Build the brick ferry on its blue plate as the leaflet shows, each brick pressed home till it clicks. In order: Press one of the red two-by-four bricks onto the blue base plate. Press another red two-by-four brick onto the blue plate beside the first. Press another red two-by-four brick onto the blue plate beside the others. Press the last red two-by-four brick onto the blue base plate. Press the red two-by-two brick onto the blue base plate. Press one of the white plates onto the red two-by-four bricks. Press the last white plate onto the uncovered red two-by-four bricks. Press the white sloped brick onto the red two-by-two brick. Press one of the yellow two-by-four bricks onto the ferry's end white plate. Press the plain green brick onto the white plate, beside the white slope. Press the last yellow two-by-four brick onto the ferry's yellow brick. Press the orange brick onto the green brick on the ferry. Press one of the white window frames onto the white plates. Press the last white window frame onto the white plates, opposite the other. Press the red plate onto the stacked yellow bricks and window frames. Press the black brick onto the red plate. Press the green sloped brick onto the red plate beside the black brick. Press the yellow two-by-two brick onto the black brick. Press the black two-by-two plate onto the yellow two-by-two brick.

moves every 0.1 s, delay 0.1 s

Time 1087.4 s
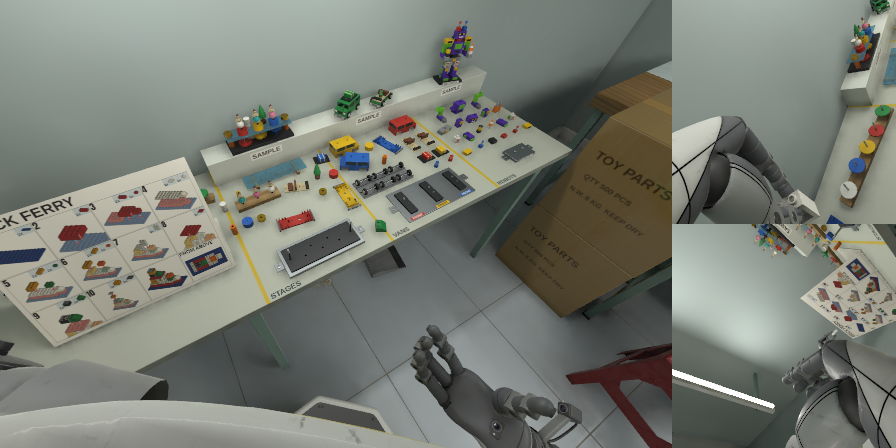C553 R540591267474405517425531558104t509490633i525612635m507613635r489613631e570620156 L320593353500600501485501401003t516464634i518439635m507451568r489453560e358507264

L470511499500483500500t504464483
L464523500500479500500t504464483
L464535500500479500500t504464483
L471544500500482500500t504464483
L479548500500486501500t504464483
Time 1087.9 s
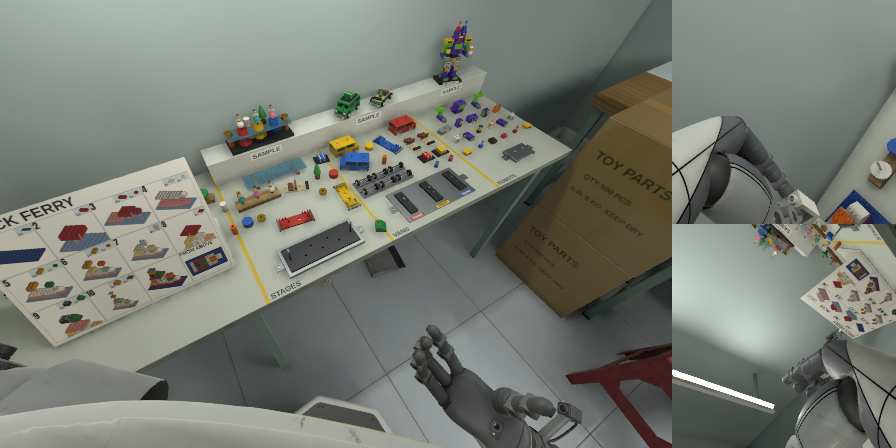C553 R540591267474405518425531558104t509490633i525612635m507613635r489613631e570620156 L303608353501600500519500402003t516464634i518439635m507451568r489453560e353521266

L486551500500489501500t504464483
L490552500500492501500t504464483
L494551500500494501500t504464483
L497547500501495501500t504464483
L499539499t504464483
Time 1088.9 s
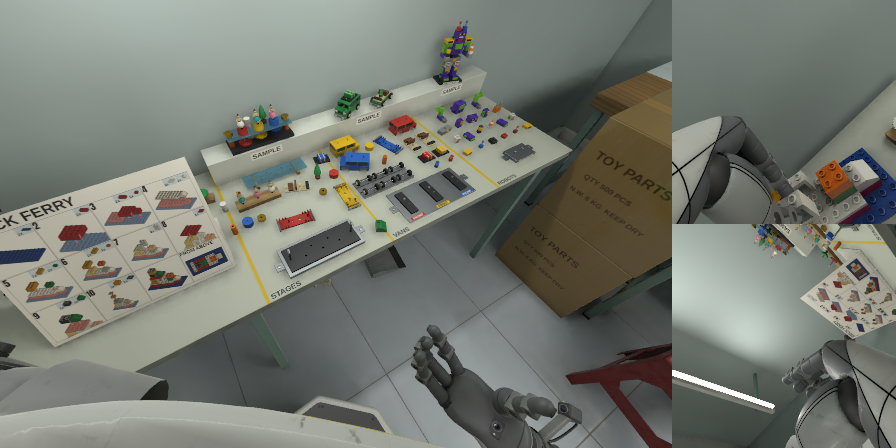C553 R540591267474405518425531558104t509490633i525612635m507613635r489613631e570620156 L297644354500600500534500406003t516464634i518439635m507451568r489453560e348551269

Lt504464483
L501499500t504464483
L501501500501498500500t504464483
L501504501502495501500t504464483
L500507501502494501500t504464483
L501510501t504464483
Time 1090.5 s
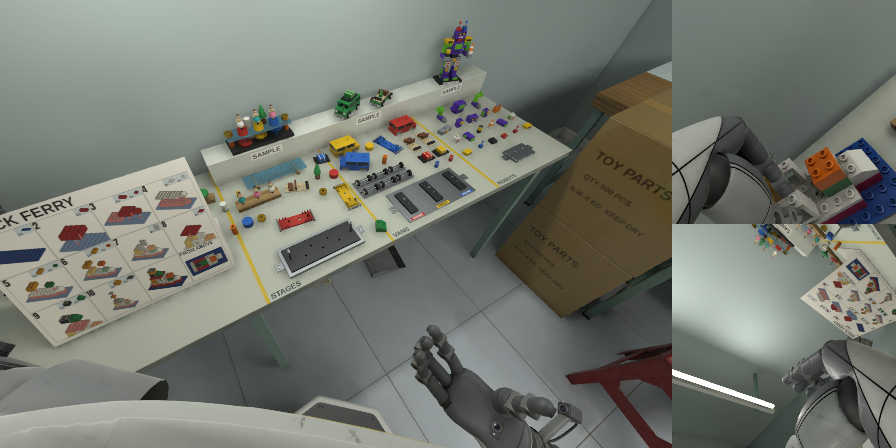C553 R540591267474405517425531558104t509490633i525612635m507613635r489613631e570620156 L297655354499600502540502408003t516464634i518439635m507451568r489453560e349560270

L500499498t504464483
L501500498t504464483
L501501499t504464483
L501502499t504464483
L501503499t504464483
L501504499t504464483
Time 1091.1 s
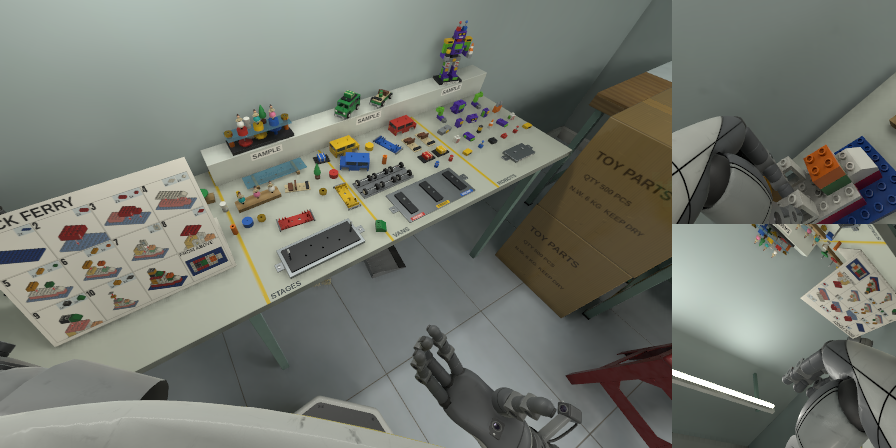C553 R540591267474405517425531558104t509490633i525612635m507613635r489613631e570620156 L296656354499600502540502408003t516464634i518439635m507451568r489453560e349561270

L501507499t504464483
L500507499t504464483
Lt504464483
Lt504464483
Lt504464483
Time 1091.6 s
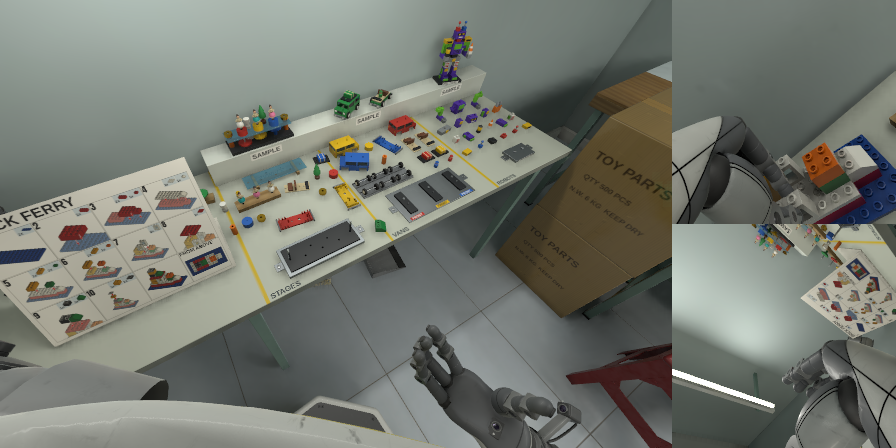C553 R540591267475405517425531559104t509490633i525612635m507613635r489613631e569620156 L296657355499600503540503408003t516464634i518439635m507451568r489453560e349563271

Lt504464483
L501503499t501481493i503519492
L501500499t500499500i500501500
L501498499t500501500i500499500
hold
Lt500500499i500500499
Li500499500
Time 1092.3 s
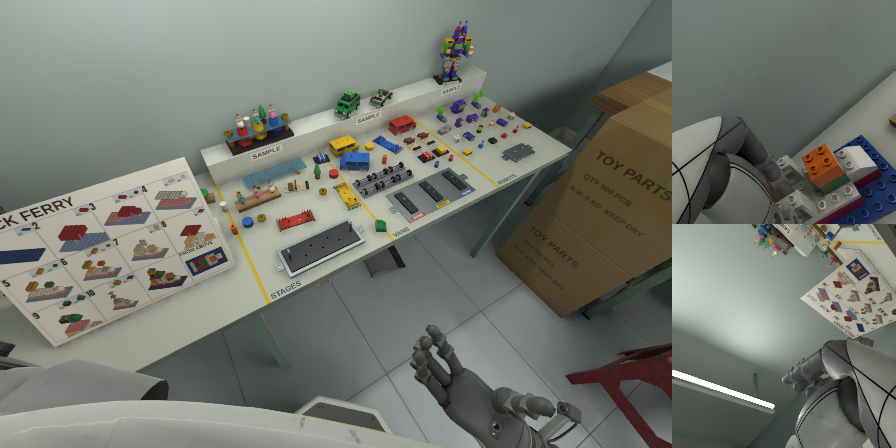C553 R540591267474405517425531558104t509490633i525612635m507613635r489613631e570620156 L296656354499600502540502408007t516467634i517437635m507451568r489453560e349562270

L501498499t500504500i500496500m500500501r500500501
Lt499508500i499490499m500499504r500502505
L501495499i499490499m500500505
L501489499t499503500i499493500m500502508r500501506
L501482499t500499501r500501506
L502478499i500500501m500500504r500501505
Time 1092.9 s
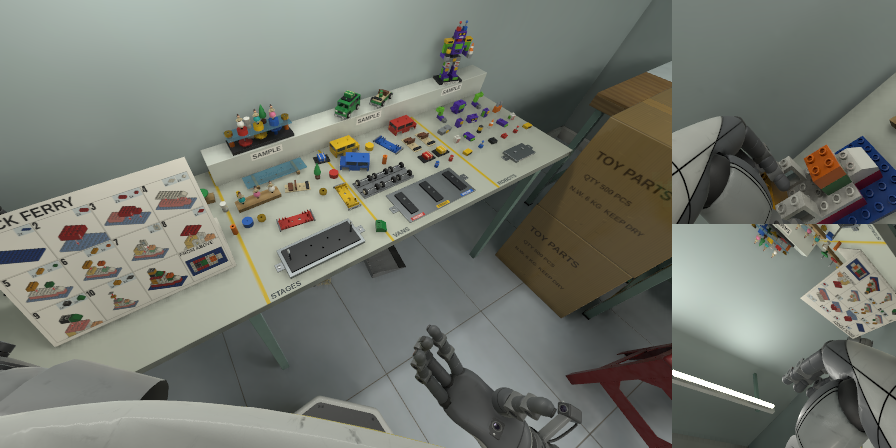C553 R540591267474405517425531558104t509490633i525612635m507613635r489613631e570620156 L296655354499600502540502408019t515474634i516427635m507452573r489455565e349559269

L501481499i500501500m500500502r500501504
L501490499m500500502
Lm500500502
Lm500500502
hold
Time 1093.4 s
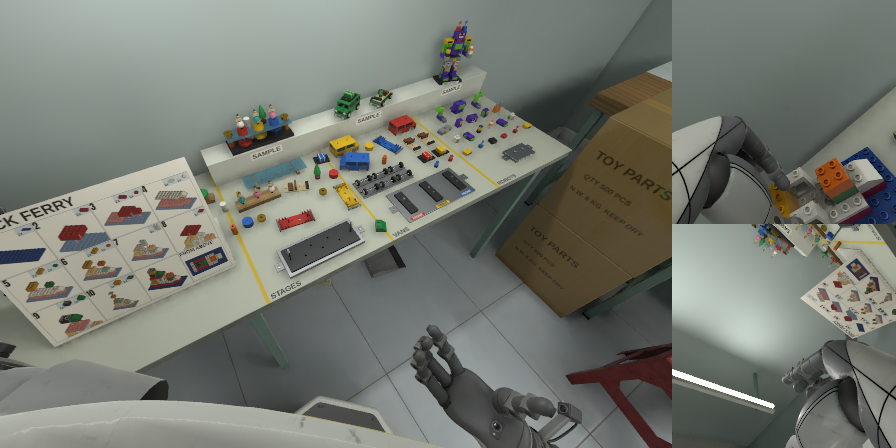C553 R540591267474405517425531558104t509490633i525612635m507613635r489613631e570620156 L296648354499600502540502408016t515472635i516426635m507453579r489456571e348553269

Lt500501500i500498501
Lt498509501i499489502
Lt496522502i499477502
Lt495532500i500468499
Lt496529497i501474497
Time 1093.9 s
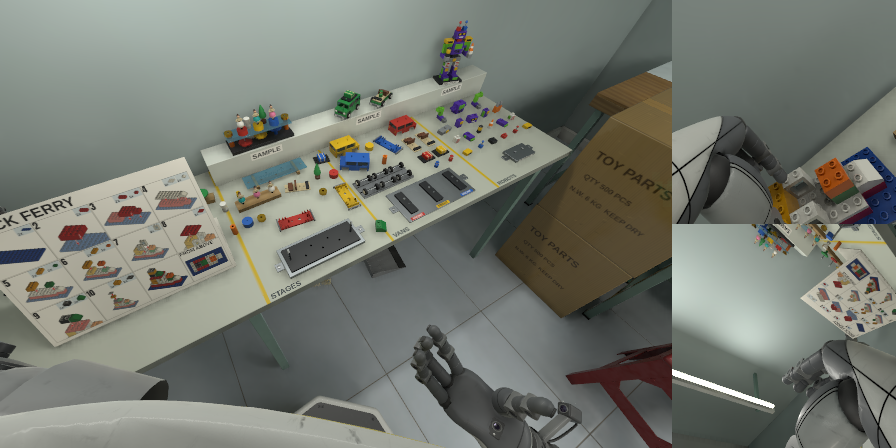C553 R540591267474405517425531558104t509490633i525612635m507613635r489613631e570620156 L296648354499600502540502408048t511493637i515403638m507453580r489456571e348553269

Li501485497
hold
Li500497499
hold
L501493499t501495501i500505501
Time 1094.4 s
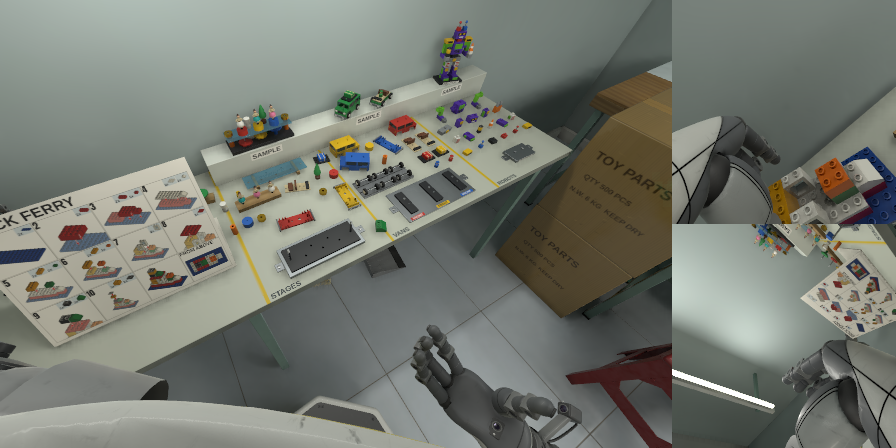C553 R540591267474405517425531558104t509490633i525612635m507613635r489613631e570620156 L296648354499600502540502408073t509510633i516388634m507453580r489456571e348553269

L502484499t502491501i500509501
L503473498t502489501i500512501
L506464497t502490500i500511500
L510458495499500499500t502491499i500510498
L515457492t501494498i500504500
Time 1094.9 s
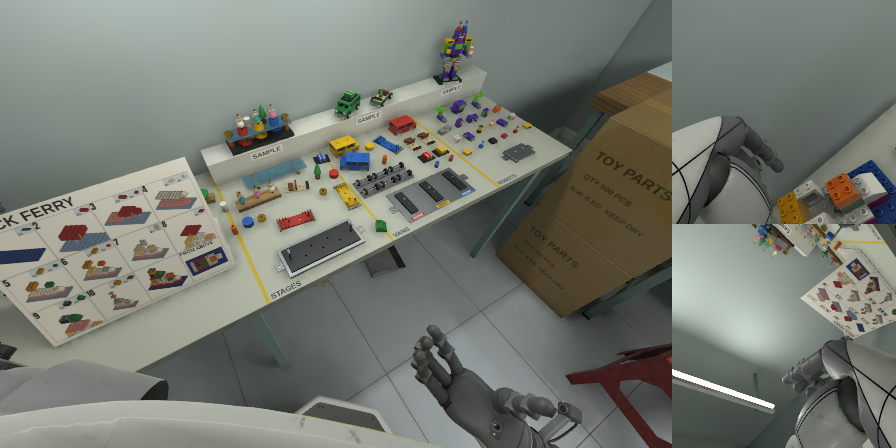C553 R540591267474405517425531558104t509490633i525612635m507613635r489613631e570620156 L298635354499600502540502408053t511497634i516403636m507453580r489456571e349543267

L521463491499499499500t501497499i500503498
L529474491499500499500t500498500i500504499
L528492492499501499500t500494501i500508498m500500498r500500498
L518513496499501499500t500499499i499499500m500500501r501500500
L508520499i500497500
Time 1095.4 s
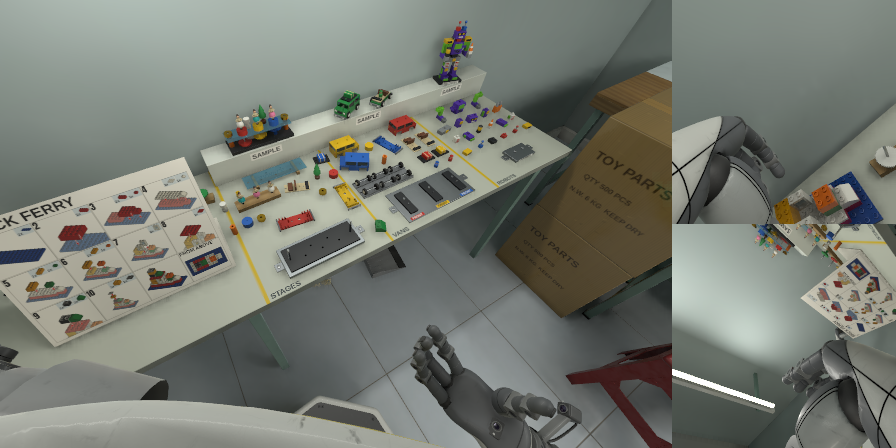C553 R540591267475405517425531559104t509490633i525612635m507613635r489613631e569620156 L310625350501600500540500408040t512489633i516411633m507453579r489456570e352521266

L502512499r500500501
hold
hold
L503497498
hold
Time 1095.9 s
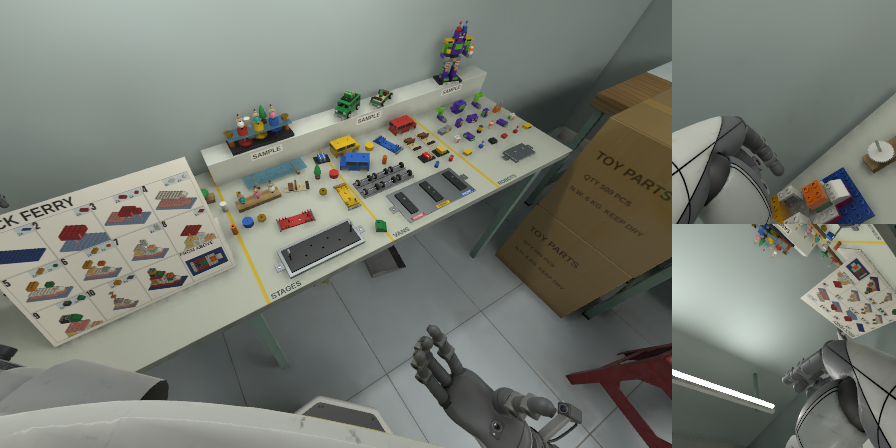C553 R540591267475405517425531558104t509490633i525612635m507613635r489613631e570620156 L311628350501600500539499408045t512491632i516407633m507453581r489456571e352523266

hold
hold
B501499504
B503495516
B506489533
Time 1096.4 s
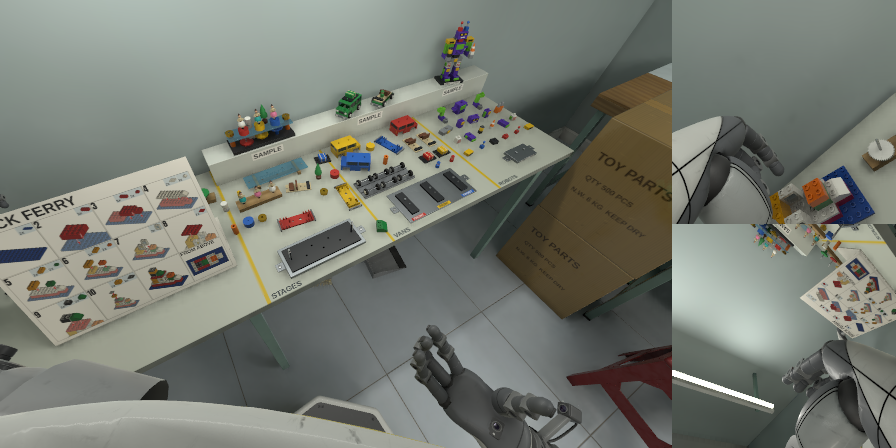C553 R540591267474405518425531558104t509490633i525612635m507613635r489613631e570620156 L311628350501600499539499408045t512491632i516407633m507453581r489456571e353523266

B510485548
B512482558
B513480564
B513479564
B513481560
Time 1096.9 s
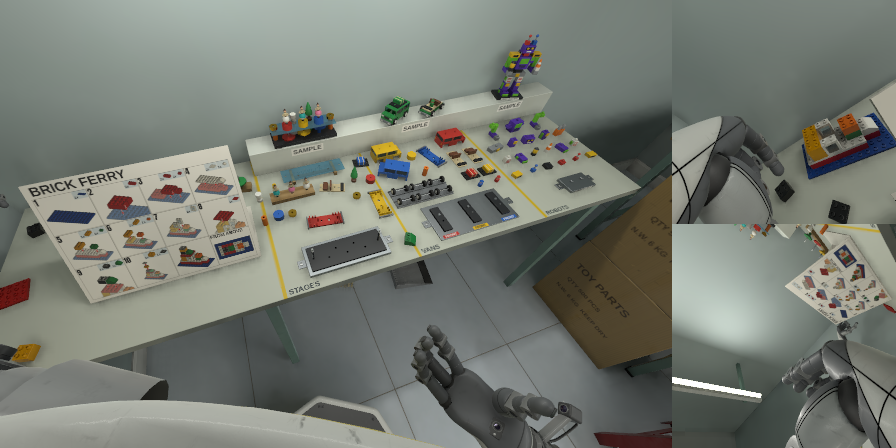C553 R540591267475405517425531558104t509490633i525612635m507613635r489613631e570620156 L311628350501600500539499408045t512491632i516407633m507453581r489456571e352523266

B510485550
B507489536
B504494518
hold
hold
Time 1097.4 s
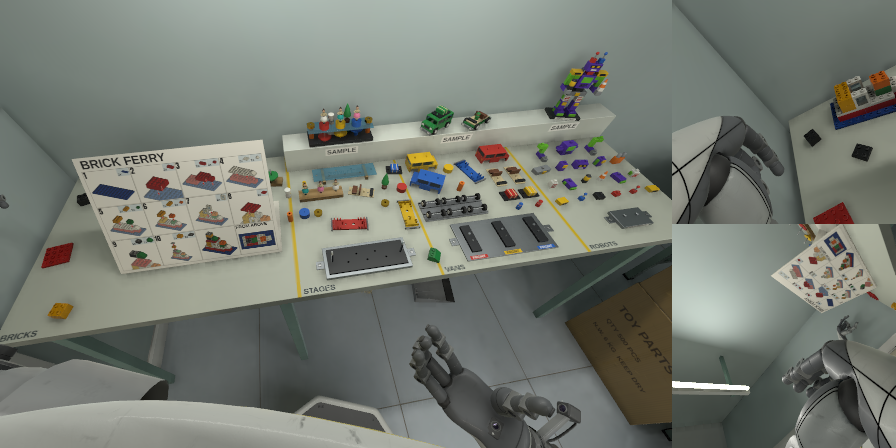C553 R540591267474405517425531558104t509490633i525612635m507613635r489613631e569620156 L311628350501600500539499408045t512491632i516407633m507453581r489456571e351523266

hold
hold
hold
hold
hold
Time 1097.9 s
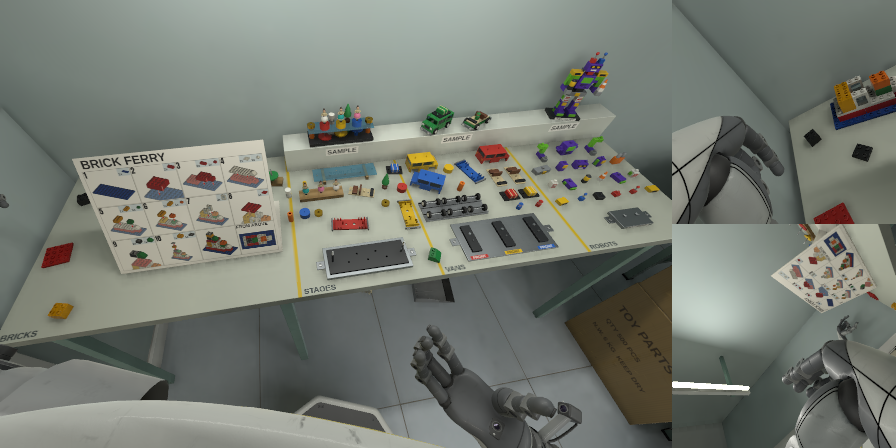C553 R540591267475405517425531558104t509490633i525612635m507613635r489613631e570620156 L311628350501600500539499408045t512491632i516407633m507453581r489456571e352523266

hold
L501514501500501500500
L500530504
L498542506500502501500
L496546507
L496545505501501501500
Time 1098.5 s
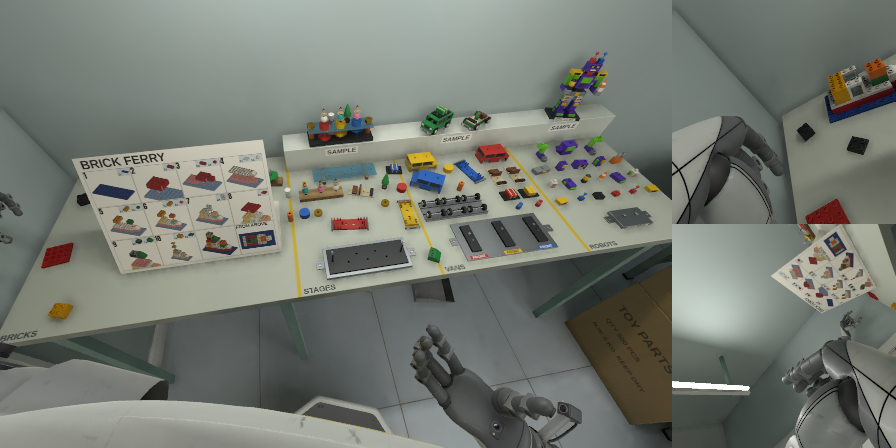C553 R540591267474405518425531558104t509490633i525612635m507613635r489613631e570620156 L310642352501600499537499407045t512491632i516407633m507453581r489456571e349539268

L497540504501501501500
L498533501
L500525501
L500513500
hold
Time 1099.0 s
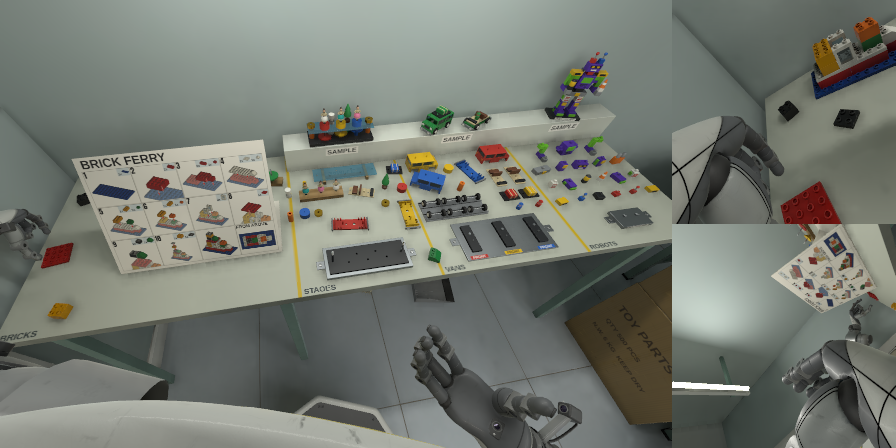C553 R540591267474405518425531558104t509490633i525612635m507613635r489613631e570620156 L309661354501600500536500407045t512491632i516407633m507453581r489456571e349556270

hold
L501498499500501500500
hold
hold
hold
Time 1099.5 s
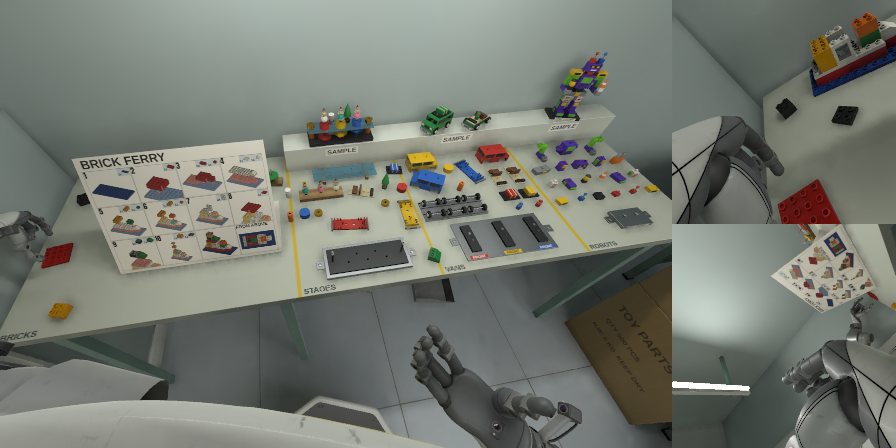C553 R540591267474405518425531558104t509490633i525612635m507613635r489613631e570620156 L309661354500600500535500406045t512491632i516407633m507453581r489456571e349556270

hold
hold
L501498499
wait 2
L500506499t501498498i500502498
L500513498500499501500t501495495i500505495
L500518499
L500518499t501496495i500504495
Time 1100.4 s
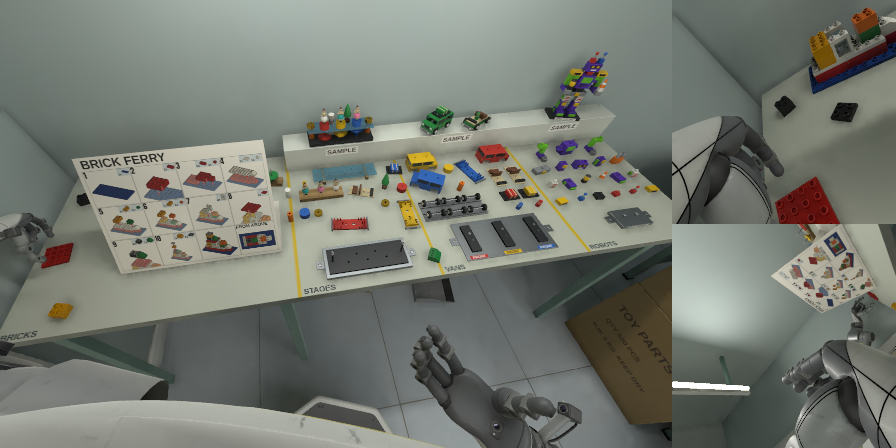C553 R540591267474405517425531558104t509490633i525612635m507613635r489613631e570620156 L308665354500600500536500407039t513487629i517412630m507453581r489456571e349561270

L502515500t501496495i500505495
L501510499t501496496i500505495
L501505499t501497497i500505497
L501501499i500504499
Lt500498499i500505500
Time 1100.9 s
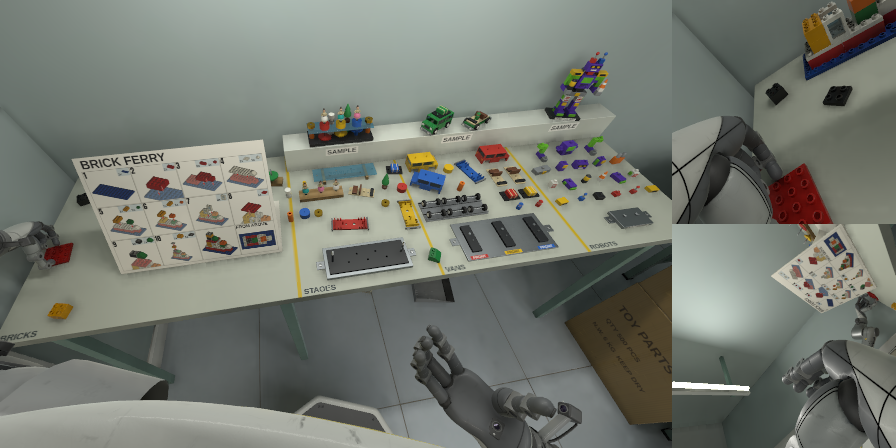C553 R540591267474405518425531558104t509490633i525612635m507613635r489613631e570620156 L308672354500600500536500407030t514482622i517419623m507453581r489456571e350566271

Lt500498500i500505500
Lt500501502i500501500
Lt500497501i501503499m500500499r500500499
Lt500494500i501506498m500500496r500500497
Lt500494499
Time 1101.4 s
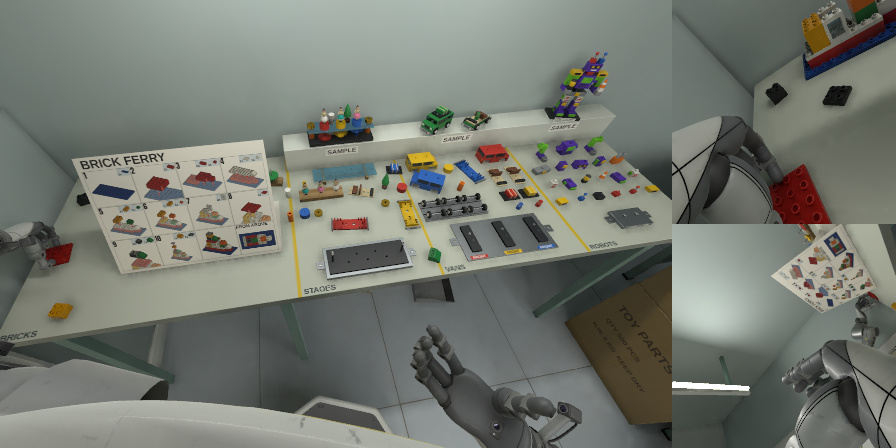C553 R540591267474405517425531558104t509490633i525612635m507613635r489613631e570620156 L308672354500600500536500407029t514482623i517422624m507453580r489456571e350566271

L501497499t501493499m500500496r500500497
L501490499t501493499m500500497r500500497
L501481500t501493499m500500497r500500497
L501472503t501493499m500500497r500500497
L502466508501501500500
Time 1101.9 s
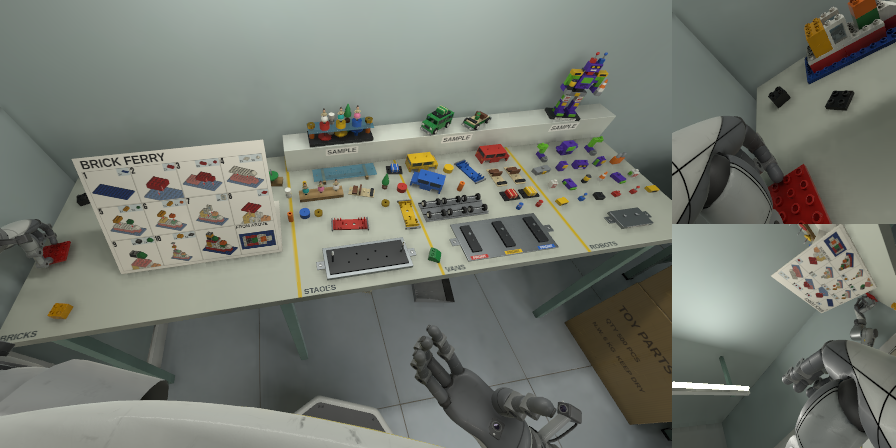C553 R540591267474405517425531558104t509490633i525612635m507613635r489613631e570620156 L308667354499600500536500407029t514482623i517422623m507453574r489456566e349560271

L504466517501503500500t501493499m500500497r500499497
L507469526501504501500
L511473533501503501500t501494499m500500497r500499497
L514478533501502501500
L516483529m500499498r500499498
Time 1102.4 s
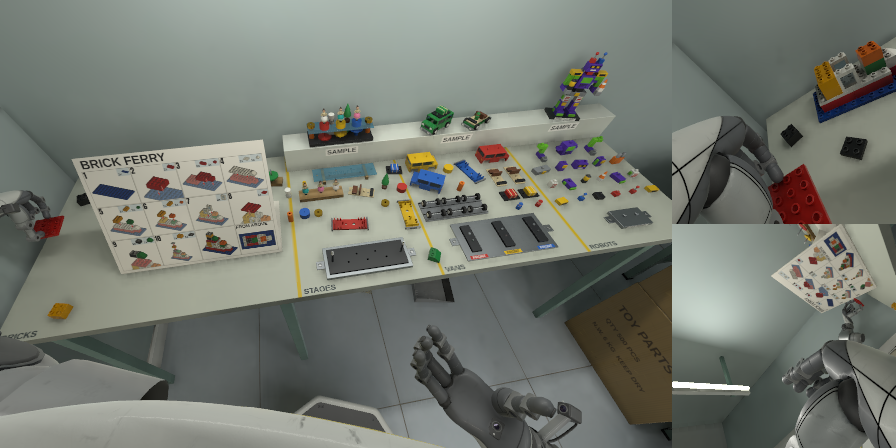C553 R540591267475405518425531558104t509490633i525612635m507613635r489613631e570620156 L311652365499600502532502405029t514482623i517422623m507453571r489455562e351549278

L516488522
L510493512
L504497503
hold
hold
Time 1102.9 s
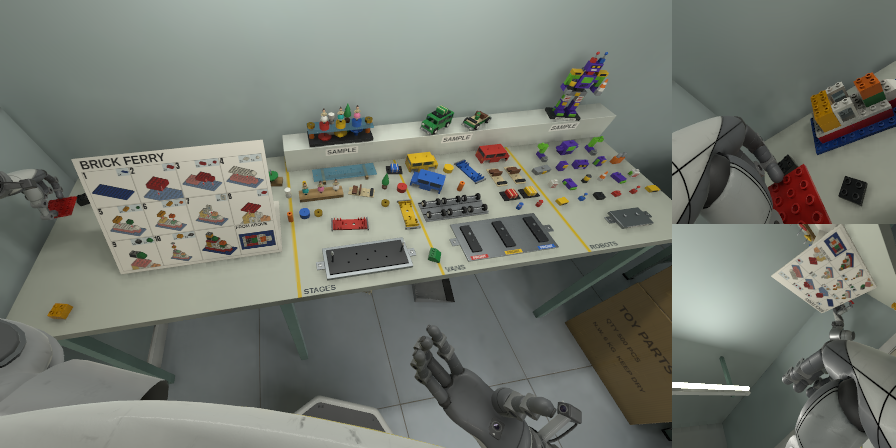C553 R540591267475405518425531558104t509490633i525612635m507613635r489613631e570620156 L316647375498600502531503405029t514482623i517422623m507452569r489454560e354545286

B500501499
B497506494
B491516484
B484528473
B479539464
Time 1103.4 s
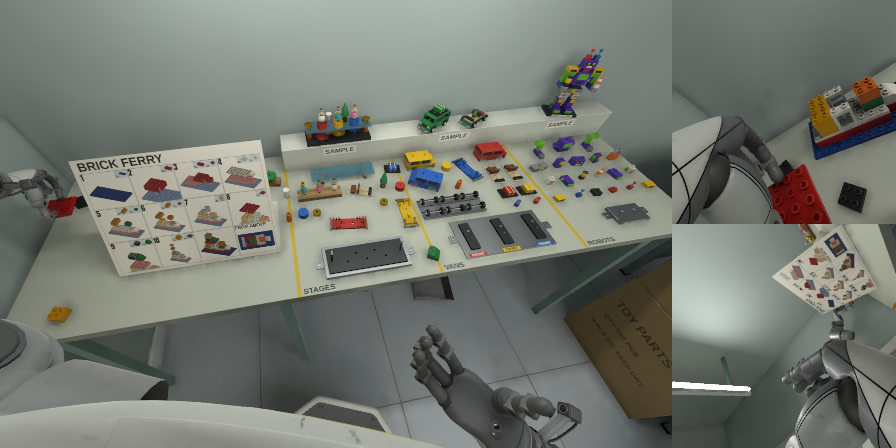C553 R539591266475405518425531558104t509490633i525612635m507613635r489613631e565620153 L315646375497600502531503405029t514482623i517422623m507452569r489454560e351546286

B476547456
B474552451
B472554448
B473554449
B475551452
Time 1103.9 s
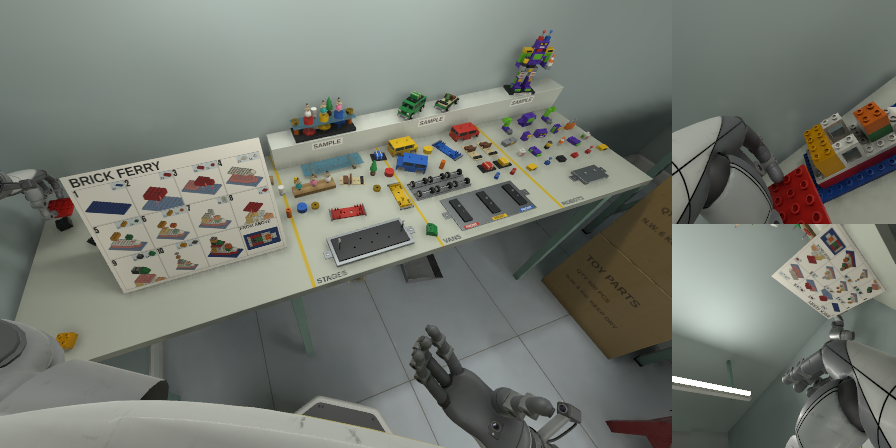C553 R540591267474405517425531558104t509490633i525612635m507613635r489613631e566620153 L316647376498600502531503405029t514482623i517422623m507452569r489454560e353546288

B477545457
B481536465
B486526475
B492515486
hold
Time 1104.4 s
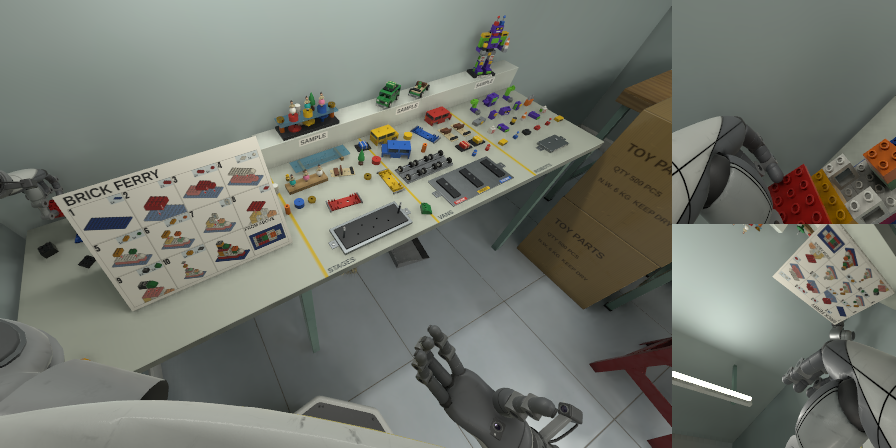C553 R541591267474405518425531559104t509490633i525612635m507613635r489613631e571620156 L318647376498600502531503405029t514482623i517422623m507452569r489454560e355545286

hold
hold
hold
hold
hold
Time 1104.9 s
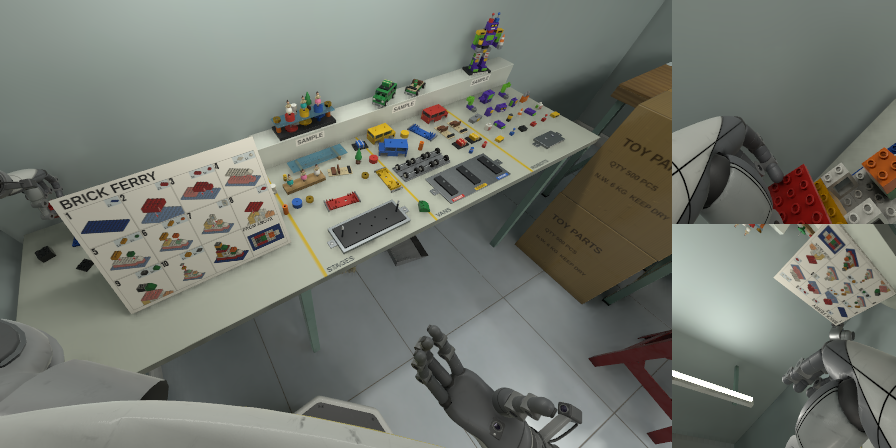C553 R540591267475405518425531558104t509490633i525612635m507613635r489613631e569620156 L316647375498600502531503405029t514482623i517422623m507452569r489454560e354546286

hold
hold
L515496505499498500500
L526497509499495499500
L524504505499495499500
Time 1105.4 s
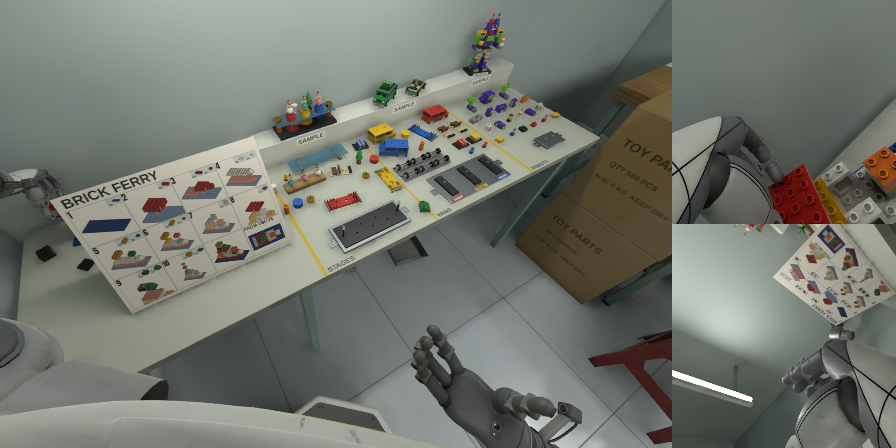C553 R540591267474405517425531558104t509490633i525612635m507613635r489613631e570620156 L321646377498600502533502406029t514482623i517422623m507452569r489454560e355543288

L517511499498496499500
L508508497
L503502498
hold
hold
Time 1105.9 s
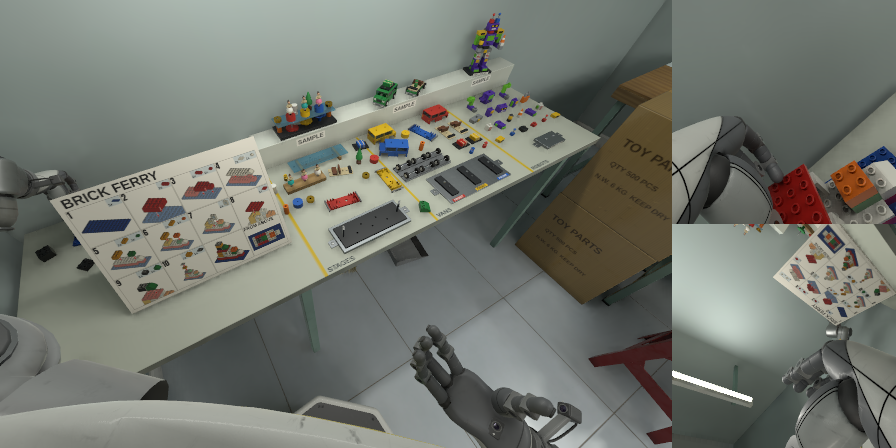C553 R540591267474405518425531558104t509490633i525612635m507613635r489613631e570620156 L326650377499600499538500407029t514482623i517422623m507452569r489454560e355544289

L501502500
L501507500
L501507499
L500504499
L500502499
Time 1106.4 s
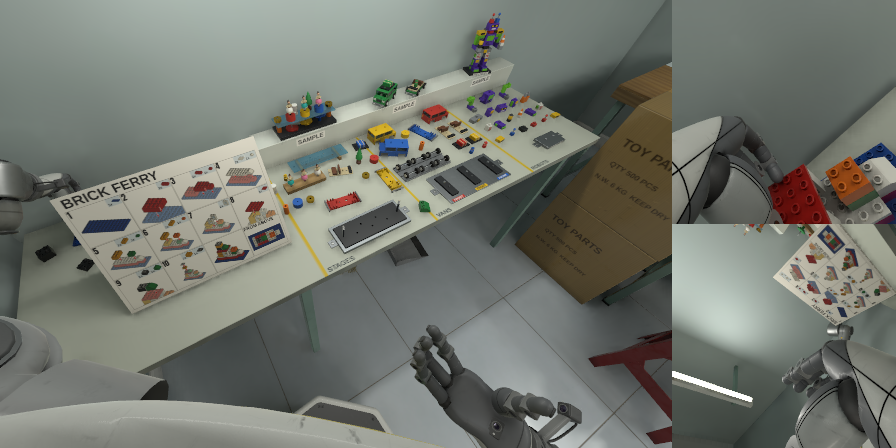C553 R540591267474405518425531558104t509490633i525612635m507613635r489613631e570620156 L326653378500600499538500407029t514482623i517422623m507452569r489454560e355547289

L501503498
L501506498
L501510499
L501513499
L501516499
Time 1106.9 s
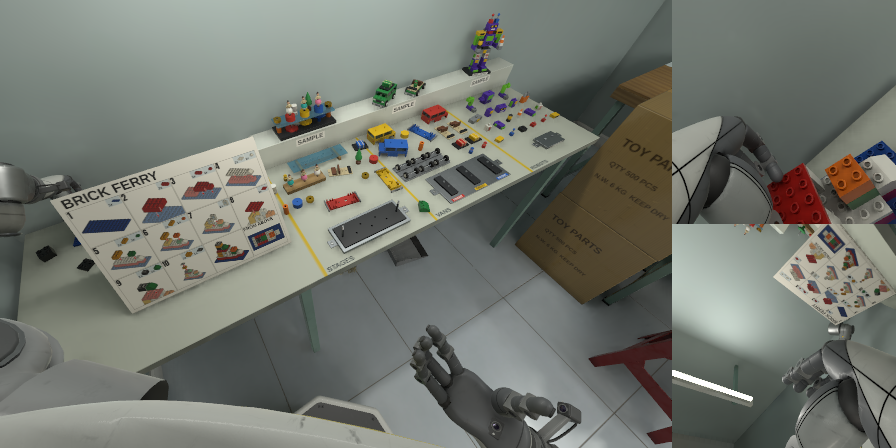C553 R540591267475405517425531559104t509490633i525612635m507613635r489613631e569620156 L325655379499600500538500407030t514482622i517422622m507452569r489454560e355550290

L501518499
L501521499
L501522499
L501521499
hold
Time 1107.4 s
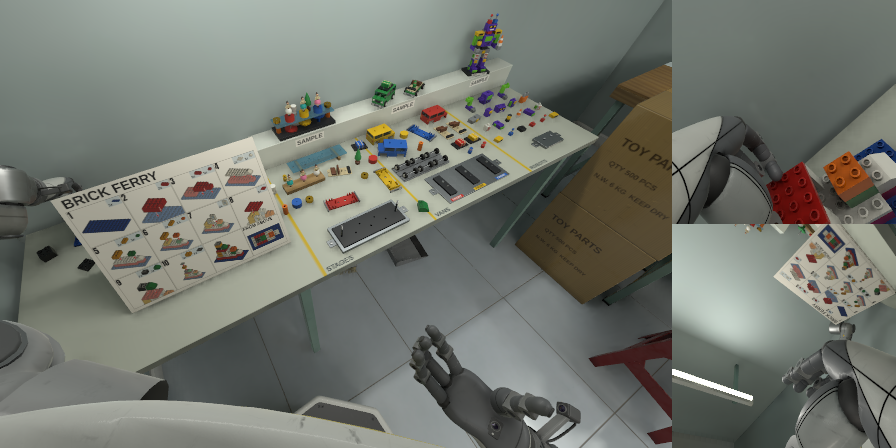C553 R540592267475405517425530559104t509490633i525612635m507613635r489613631e568620157 L324655379499600501538501408030t514482620i517421622m507452569r489454560e354551291

hold
L501507500t500497501i500504500
L501497500t500501500i500501500
L501495500t500501500i500500499
Lt500501501i500499500
Lt500501502i500498501
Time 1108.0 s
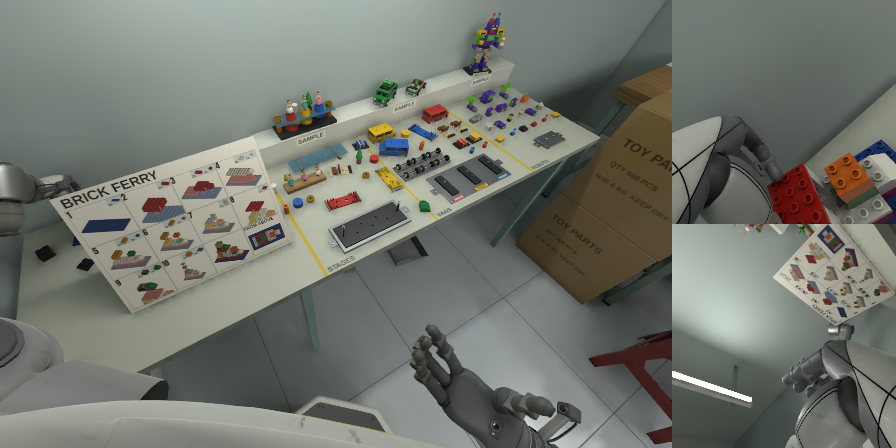C553 R540591267474405518425531558104t509490633i525612635m507613635r489613631e570620155 L326655378500600499538499407031t514483621i517421621m507452569r489454560e356548289

L502495498t499502503i499496504m500501502r500501502
L501490499t499505506i500492508m500501505r500502505
L500485499m500501507r500501506
L500488499i500495504m500500507r500501506
Lm500500506r500501506
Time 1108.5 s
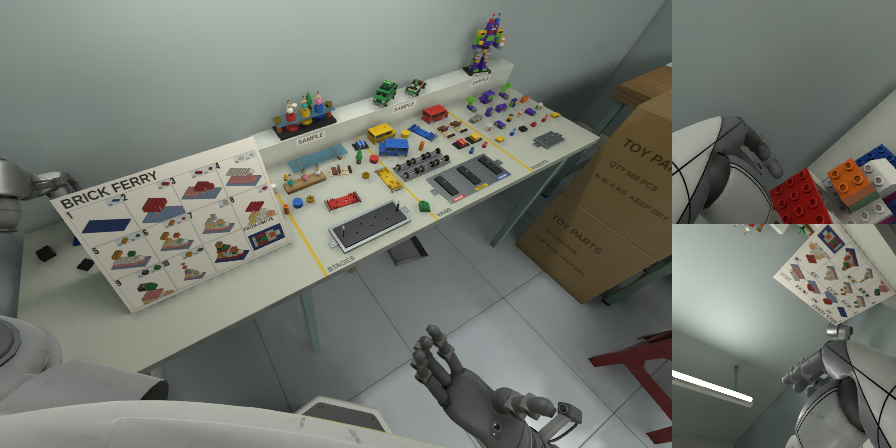C553 R540591267474405518425531558104t509490633i525612635m507613635r489613631e570620156 L326650378499600500538500407039t513488628i517412630m507453574r489456565e355544289

Lt500501500
Lt500499500m500500503r500500503
L500498498500499500500t501497498i500502498
L495493496500494501500t502494495i500505495
L488488491499489501500i500508494
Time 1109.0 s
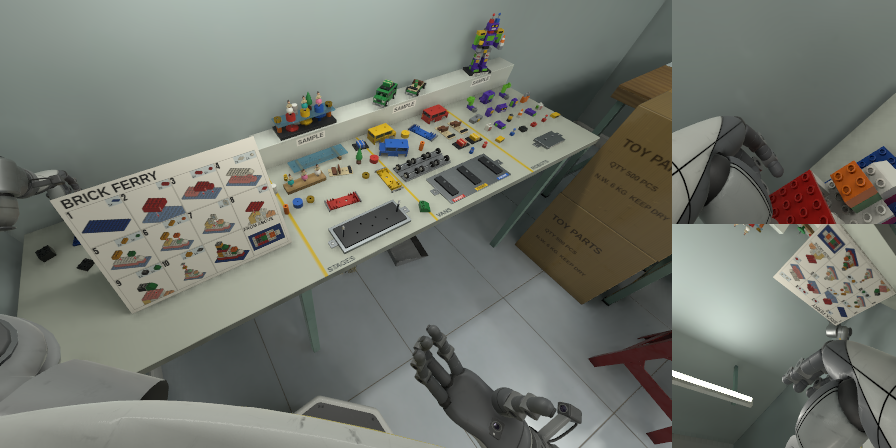C553 R540591267474405518425531558104t509490633i525612635m507613635r489613631e570620156 L326650377499600499540500408037t513486627i517412629m507453580r489457571e355543289

L479490481499484501500t501497496i500504495
L470496472499482501500t500498498i500504498
L467504466500482500500i500503500
L467508465501483500500t500498500i500503500
L471513466501486500500t500497500
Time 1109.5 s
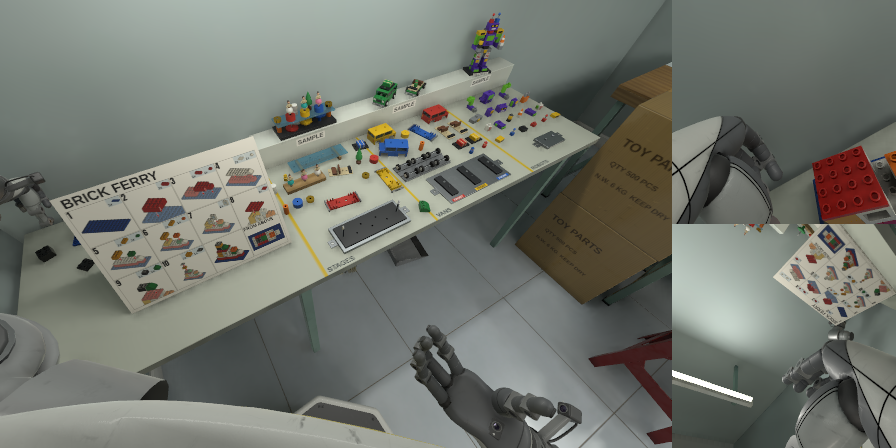C553 R540591267474405518425531558104t509490633i525612635m507613635r489613631e570620156 L311648365499600498566499425029t514481622i517420624m507453580r489456571e353541283

L476517470501488500500t500500501
L484519480501491500500t500497500i501504499m500500499r500500499
L492519489501495500500t500501500i500500501m499500500r500500501
L498512495i500499500
Lt500498500r500500501
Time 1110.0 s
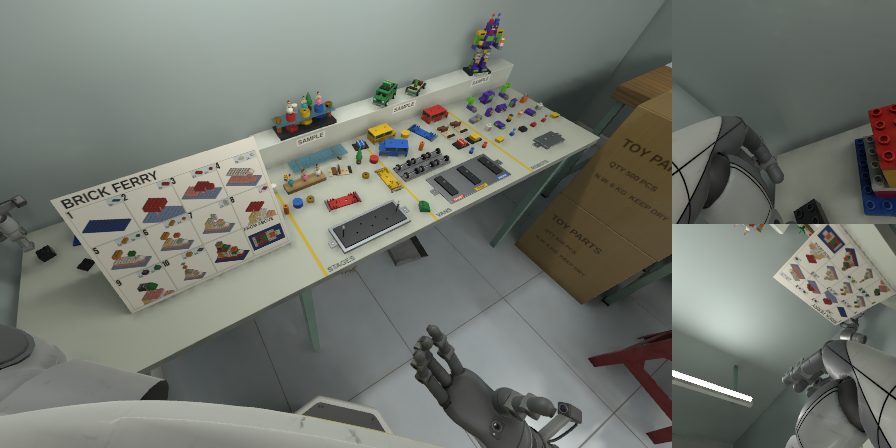C553 R540591267474405518425531558104t509490633i525612635m507613635r489613631e570620156 L301658354500600500577500437025t515479622i517423624m507453580r489457571e352548280

L502499499
hold
L501500499i500501500
L501506499t501496500i501505501
L501513499500499500500t501495500
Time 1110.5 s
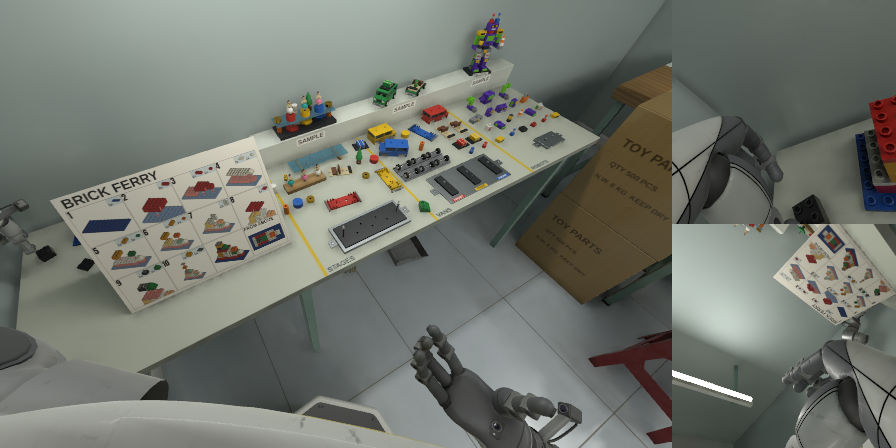C553 R540591267474405517425531558104t509490633i525612635m507613635r489613631e570620156 L301659354500600500577500437024t515477622i517421623m506453580r489457572e352548280

L500517499t501495500i500505500
L500517499t501495500i500506500e503516504
L500514499t501495500i500506500e502516505
L501510499t501495500i501506500e501513501
L501505499t501495500i501506500e501508502
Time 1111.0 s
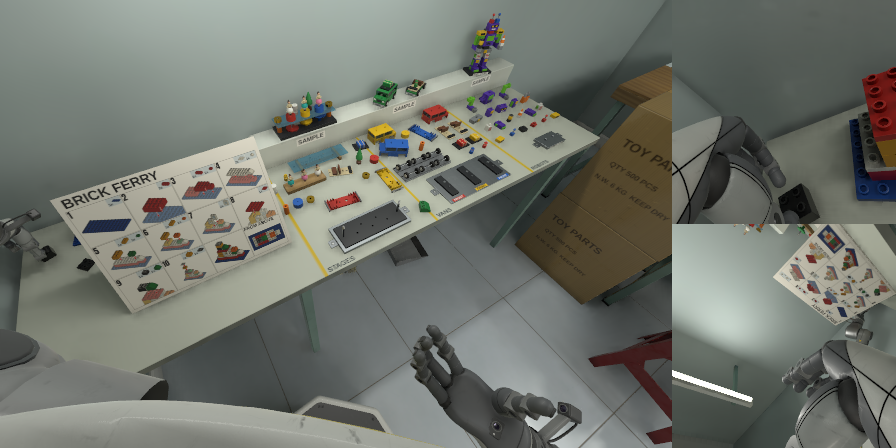C553 R540591267474405518425531558104t509490633i525612635m507613635r489613631e570620156 L301667353500600500578500437013t516470622i518429624m506453580r489457572e353556282

Lt501495500i501506500
Lt501495500i500506500
Lt500498500i500506500
Lt500497499i500503498r500500499
Lt501494497i501506496m500500497r500500497
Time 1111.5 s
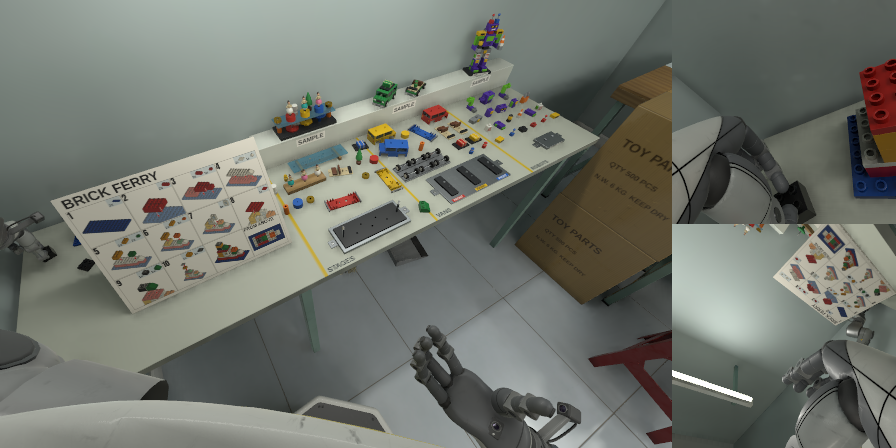C553 R540592267474405518425531558104t509490633i525612635m507613635r489613631e570620156 L301669354500600500578500437005t517465623i518435625m506454580r489457572e353557283

Lt501493497
Lt500493498m501500496r500500497
L501497499t501495499i501505498m501500497r500500497
L501489499t500496499i500504499m500500497r500500497
L501479500500501500500m500500497r500500497
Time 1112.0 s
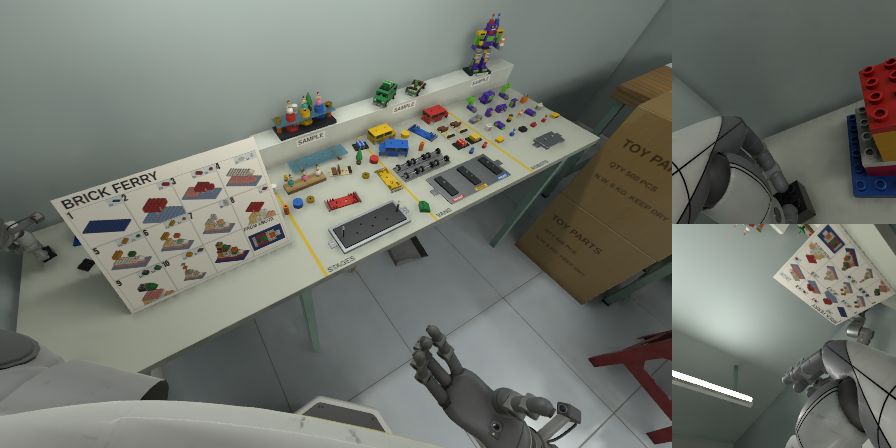C553 R540591267474405518425531558104t509490633i525612635m507613635r489613631e570620156 L301669353500600500578500437005t517465623i518435624m507453575r489456567e353556282

L502468503500503500500m500499498r500499498
L504461507500505500500t500496499
L510462516500509500500
L517467526499513500500
L523474532499516500500
